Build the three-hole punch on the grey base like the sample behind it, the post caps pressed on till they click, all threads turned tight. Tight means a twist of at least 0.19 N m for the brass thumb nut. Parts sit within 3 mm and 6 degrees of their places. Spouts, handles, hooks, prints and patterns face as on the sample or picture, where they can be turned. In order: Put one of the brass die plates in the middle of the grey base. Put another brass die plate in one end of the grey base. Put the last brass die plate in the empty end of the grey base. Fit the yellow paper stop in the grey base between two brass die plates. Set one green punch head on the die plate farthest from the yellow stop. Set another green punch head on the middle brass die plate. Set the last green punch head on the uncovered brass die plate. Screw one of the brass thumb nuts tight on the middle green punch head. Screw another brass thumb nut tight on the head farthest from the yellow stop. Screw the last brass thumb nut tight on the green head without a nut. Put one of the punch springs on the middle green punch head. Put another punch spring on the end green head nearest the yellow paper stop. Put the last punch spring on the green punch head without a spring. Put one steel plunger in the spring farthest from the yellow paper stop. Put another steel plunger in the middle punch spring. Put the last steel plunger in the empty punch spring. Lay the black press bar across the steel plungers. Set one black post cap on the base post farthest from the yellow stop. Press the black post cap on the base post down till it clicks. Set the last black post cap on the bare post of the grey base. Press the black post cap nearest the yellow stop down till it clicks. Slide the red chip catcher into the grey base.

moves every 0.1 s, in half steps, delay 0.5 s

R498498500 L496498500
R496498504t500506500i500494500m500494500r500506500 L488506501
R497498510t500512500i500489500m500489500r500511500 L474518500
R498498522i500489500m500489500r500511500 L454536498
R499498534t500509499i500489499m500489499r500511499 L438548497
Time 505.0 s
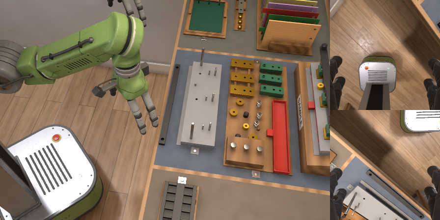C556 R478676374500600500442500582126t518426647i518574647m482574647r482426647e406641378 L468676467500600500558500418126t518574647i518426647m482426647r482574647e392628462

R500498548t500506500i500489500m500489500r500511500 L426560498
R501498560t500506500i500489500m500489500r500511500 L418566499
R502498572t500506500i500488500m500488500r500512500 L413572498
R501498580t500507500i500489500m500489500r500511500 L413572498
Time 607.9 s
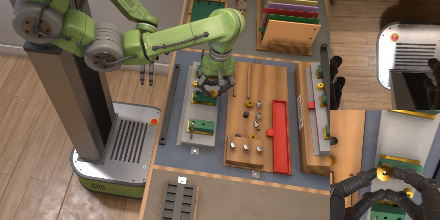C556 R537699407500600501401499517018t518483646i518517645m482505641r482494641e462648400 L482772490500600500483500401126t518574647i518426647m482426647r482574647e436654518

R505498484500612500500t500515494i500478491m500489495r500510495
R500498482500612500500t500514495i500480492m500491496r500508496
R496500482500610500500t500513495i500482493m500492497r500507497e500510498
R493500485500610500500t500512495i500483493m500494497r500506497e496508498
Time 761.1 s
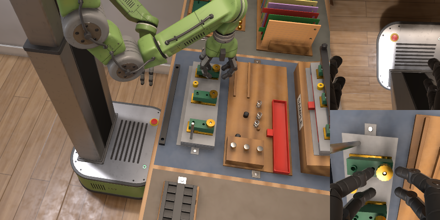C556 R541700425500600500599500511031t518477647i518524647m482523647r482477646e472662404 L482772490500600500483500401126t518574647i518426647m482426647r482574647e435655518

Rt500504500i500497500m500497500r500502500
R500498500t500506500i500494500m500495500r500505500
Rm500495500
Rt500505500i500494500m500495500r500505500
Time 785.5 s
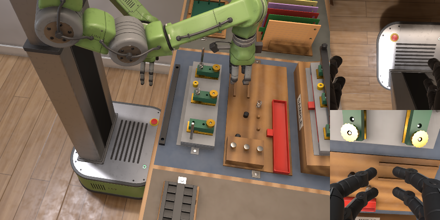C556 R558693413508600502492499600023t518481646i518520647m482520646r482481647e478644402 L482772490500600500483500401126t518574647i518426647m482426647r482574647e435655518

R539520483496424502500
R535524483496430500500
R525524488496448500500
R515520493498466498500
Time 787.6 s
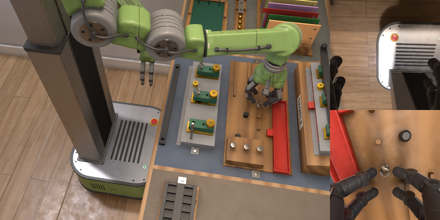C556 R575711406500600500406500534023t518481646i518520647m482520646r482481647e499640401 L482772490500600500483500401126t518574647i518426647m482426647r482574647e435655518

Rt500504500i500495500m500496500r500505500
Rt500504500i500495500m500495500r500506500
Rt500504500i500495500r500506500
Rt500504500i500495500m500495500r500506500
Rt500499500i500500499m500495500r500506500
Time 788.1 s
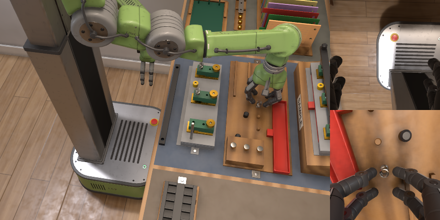C556 R575711406500600500406500534020t518482646i518518647m482518646r482482647e499640401 L482772490500600500483500401126t518574647i518426647m482426647r482574647e435655518

Ri500500499m500495500r500506500
Rm500495500
Rm500495500
Rt500502500i500498500m500499500r500503499
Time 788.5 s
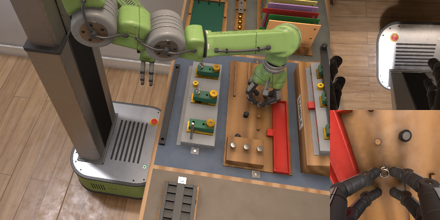C556 R575711406500600500406500534011t518486647i518514647m482513646r482489647e499640401 L482772490500600500483500401126t518574647i518426647m482426647r482574647e435655518

Rt500505498i500493498m500494497r500508496
Rt500508497i500489496m500490495r500512494
hold
R498492500i500490496
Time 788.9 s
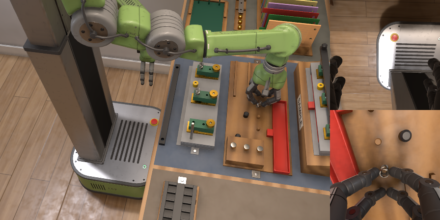C556 R575711406500600500406500534013t518485647i518514647m482509647r482494647e499640401 L482772490500600500483500401126t518574647i518426647m482426647r482574647e435655518

R498480500
R488468495
R469464487
R446462479
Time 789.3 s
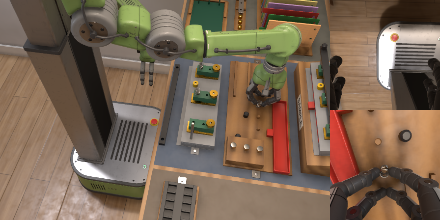C556 R575711406500600500406500534010t518487646i518512646m482507646r482496646e499640401 L482772490500600500483500401126t518574647i518426647m482426647r482574647e435655518

R425462470500498500500e429496490 Le500502500
R412464463
R406466460
R404470460
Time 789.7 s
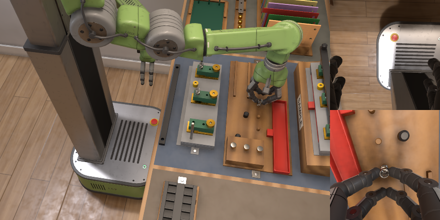C556 R574706405500600500406500534010t518487646i518512646m482507646r482496646e496639401 L482772490500600500483500401126t518574647i518426647m482426647r482574647e435655518

R404476460
R402480460
R402482460e416498503
R406486460e420506509
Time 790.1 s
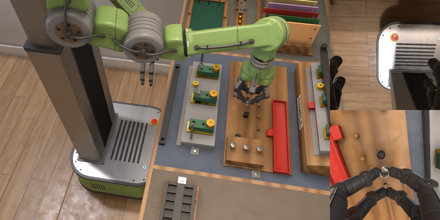C556 R559699399501600500406501533010t518487646i518512646m482507646r482496646e479639399 L482772490500600500483500401126t518574647i518426647m482426647r482574647e435655518

R412494463e429512512 Le498502502
R429504470
R450512480
R473518488e480512506 Le500498500
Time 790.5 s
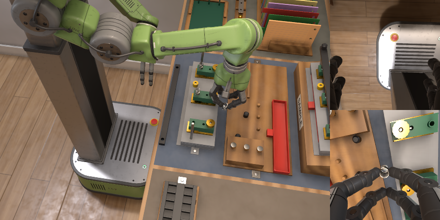C556 R539693390501600501406501533010t518487646i518512646m482507646r482496646e460638398 L482772490500600500483500401126t518574647i518426647m482426647r482574647e435655518

R490516495e494514503
R500510498498500502500e500510500
R500504500e500504500
Re500502500
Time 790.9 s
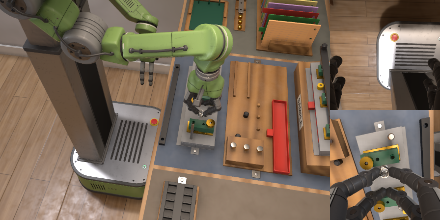C556 R523692383501600500406501533010t518487646i518512646m482507646r482496646e448640401 L482772490500600500483500401126t518574647i518426647m482426647r482574647e435656518

hold
hold
R500500500
R500502502
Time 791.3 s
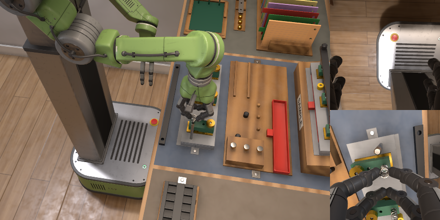C556 R521695382500600500406500533010t518487646i518512646m482507646r482496646e447642401 L482772490500600500483500401126t518574647i518426647m482426647r482574647e435656519

R500504502
R500508502
R500508500
R500510500
R500510500
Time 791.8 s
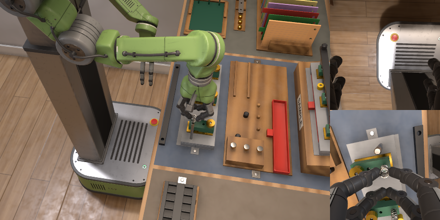C556 R521695382500600500406500533010t518487646i518512646m482507646r482496646e447642401 L482772490500600500483500401126t518574647i518426647m482426647r482574647e434656519

R500510500
R500506500
hold
hold
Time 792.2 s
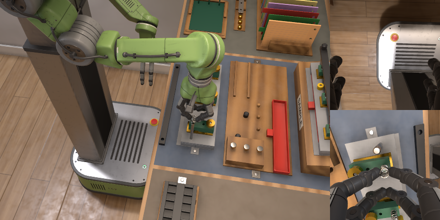C556 R521697383500600500406500533010t518487646i518512646m482507646r482496646e447643401 L482772490500600500483500401126t518574647i518426647m482426647r482574647e434656519

hold
Rt500503499i500495498m500495498r500505498
Rt500499500i500499500m500499500r500501500
Ri500501500m500501500r500499500
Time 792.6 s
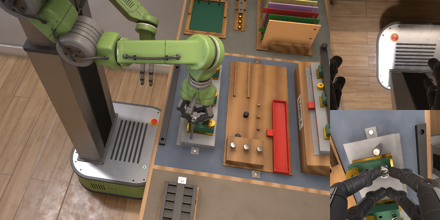C556 R521698383500600500406500533010t518487646i518512646m482507646r482496646e447643401 L482772490500600500483500401126t518574647i518426647m482426647r482574647e434656519

Rt500498500i500502500m500502500r500498500
Rt500498500i500503500m500502500r500498500
Rt500497500i500503500m500503500r500497500
Rt500495500i500506500m500510500r500490500
Rt500497500i500504500r500488500
Rt500499500
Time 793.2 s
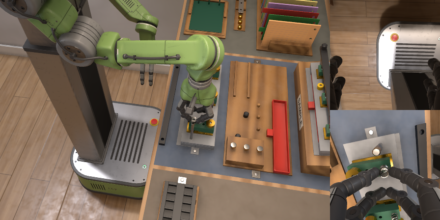C556 R521698383500600500406500533013t518485646i518514647m482509647r482494647e447643401 L482772490500600500483500401126t518574647i518426647m482426647r482574647e434656519

hold
Re498510502
Re502522500 Le500498500
Re504534500 Le500496500
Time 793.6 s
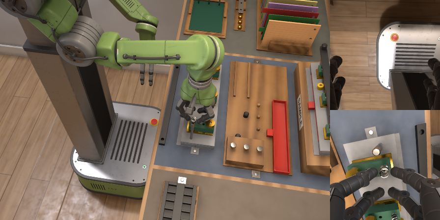C556 R521698383500600500406500533022t518480646i518518647m482516647r482487647e447643401 L482772490500600500483500401126t518574647i518426647m482426647r482574647e434656519

Re504536500 Le502496500
Re506532499 Le502498498
R500496500t500498500i500502500m500502500r500498500
R500482500
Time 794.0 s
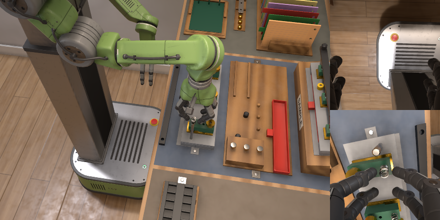C556 R521698383500600500406500533022t518481646i518519647m482519647r482481647e447645401 L482772490500600500483500401126t518574647i518426647m482426647r482574647e435656519

R504466498500496500500
R509450491500488500500
R522448480500474500500
R543462466500456500500
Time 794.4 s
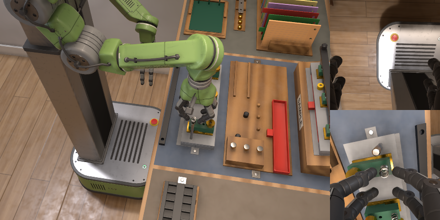C556 R521698383500600500406500533023t518480646i518519647m482520647r482481647e448651401 L482772490500600500483500401126t518574647i518426647m482426647r482574647e435655518

R560486453500440500500
R571510444500426500500
R571526442500424500500
R562534448500432498500
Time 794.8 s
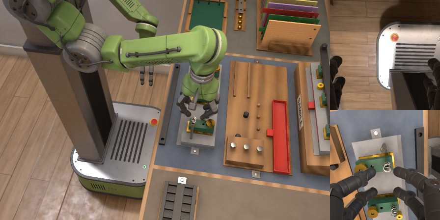C556 R523689381500600500403500524026t518479646i518521647m482521647r482479647e452647400 L482772490500600500483500401126t518574647i518426647m482426647r482574647e435655518

R549536460500448498500
R532532473500464498500
R519526486500478498500
R506518495
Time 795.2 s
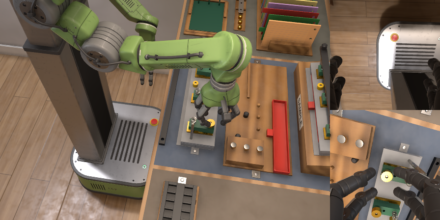C556 R537690370499600500403499477026t518479646i518521647m482521647r482479647e466644395 L482772490500600500483500401126t518574647i518426647m482426647r482574647e435655518

R500510498
R498504500
hold
hold
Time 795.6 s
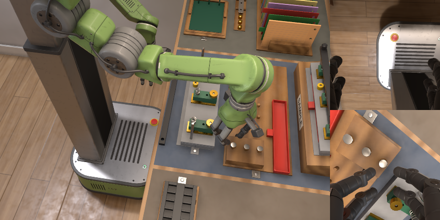C556 R545697364499600501413500450026t518479646i518521647m482521647r482479647e474644391 L482772490500600500483500401126t518574647i518426647m482426647r482574647e435655518

R500510500
R500520502498500500500
R498522502
R500518500498500498500
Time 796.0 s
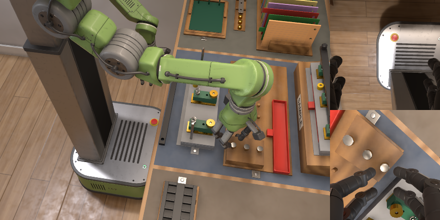C556 R545698364500600501414500449026t518479646i518521647m482521647r482479647e474645391 L482772490500600500483500401126t518574647i518426647m482426647r482574647e435655518

R498516500
R498514500
hold
hold
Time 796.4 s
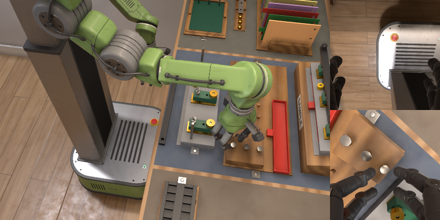C556 R545701364500600500414500449026t518479646i518521647m482521647r482479647e474646392 L482772490500600500483500401126t518574647i518426647m482426647r482574647e435655518

hold
Rt500505500i500495500m500495500r500506500
hold
Ri500495500m500495500r500506500
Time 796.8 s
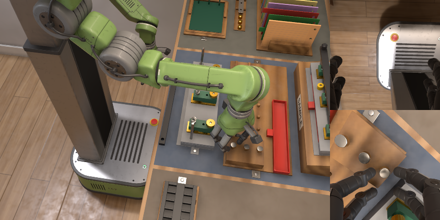C556 R545704364500600499414500449026t518479646i518521647m482521647r482479647e473647392 L482772490500600500483500401126t518574647i518426647m482426647r482574647e435655518

Rt500505500i500495500m500494500r500506499
Rt500505500i500495500m500495500r500506500
Ri500495500m500494500r500506500
Rt500499500i500500499m500494500r500505500
Rm500494500r500506500
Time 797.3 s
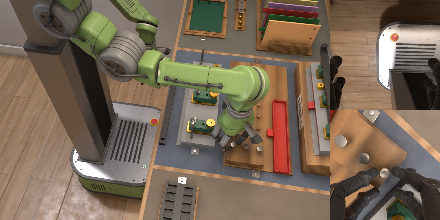C556 R545704364500600499414500449017t518483646i518517647m482517647r482484647e473647392 L482772490500600500483500401126t518574647i518426647m482426647r482574647e435655518

Rm500494500r500506500
Rt500505498i500494498m500495498r500505498
Rt500513495i500483494m500486492r500514492
Rt500520491i500473487m500476485r500524485
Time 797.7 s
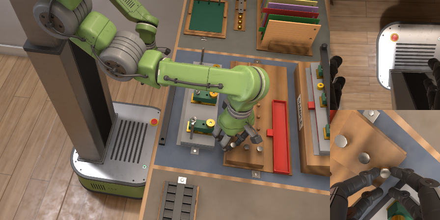C556 R545704364500600499414500449014t518485647i518515648m482511647r482490647e473647392 L482772490500600500483500401126t518574647i518426647m482426647r482574647e435655518

R500492500t500521490i500470485m500473483r500526483
R500480500i500471485m500474484
R498468502500502500500
R496456502
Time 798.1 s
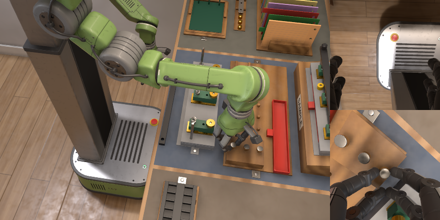C556 R545704364500600499414500449012t518486646i518514646m482507646r482495646e473647392 L482772490500600500483500401126t518574647i518426647m482426647r482574647e435655518

R489450509500514500500
R475450518500530500500
R461454532500550502500
R449458541502566502500
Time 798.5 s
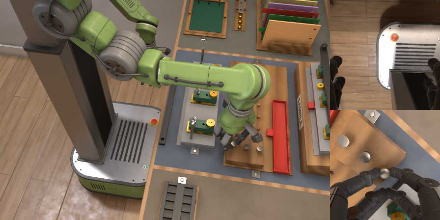C556 R545701364500600499413500450010t518487646i518513646m482506645r482496645e473646392 L482772490500600500483500401126t518574647i518426647m482426647r482574647e435655518

R442464545502574502500
R438470548502578500500
R442476545500574502500
R449484541502568502500e449494516
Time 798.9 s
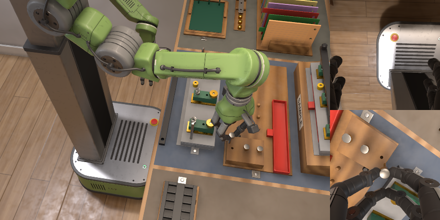C556 R541691368501600499405500468010t518487646i518513646m482506645r482496645e469644394 L482772490500600500483500401126t518574647i518426647m482426647r482574647e435655518

R459492534502554502500
R470502525502540502500
R483508514500524502500
R494510505
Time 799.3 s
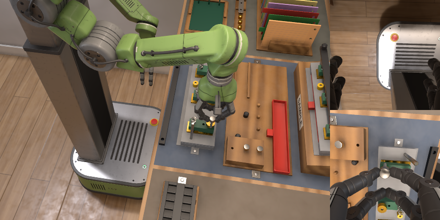C556 R528684377501600499402501521010t518487646i518513646m482506645r482496645e458644398 L482772490500600500483500401126t518574647i518426647m482426647r482574647e435655518

R498508500
hold
hold
hold
